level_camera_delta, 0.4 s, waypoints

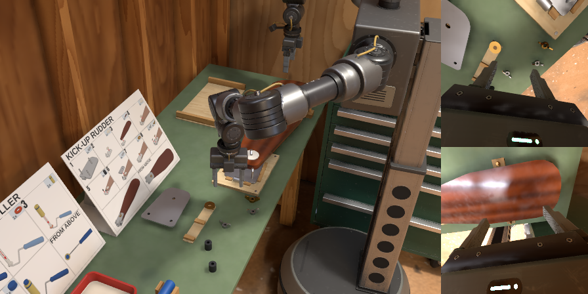R 282 920 1832, 0 100 0, 33 0 95, 110. L 29 1005 1184, 0 100 0, 100 0 -1, 68. Base. Camera 1124, 0 59 81, 100 0 0

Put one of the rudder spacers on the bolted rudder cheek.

R500500500500500500500 L452509366500500500500 B500500500
